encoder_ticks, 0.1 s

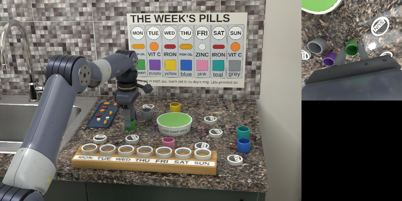R joints 11 54 42 0 84 -98, 660 -112 886, 0 0 -100, -100 4 0, 39. Torso joints 383. Base. Camera -657 -502 1535, 90 21 -39, 21 -98 -4
2169,2664,2525,2049,3000,928,39,383,0,0,2048

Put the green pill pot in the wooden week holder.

2169,2660,2517,2049,3012,929,28,383,0,0,2048
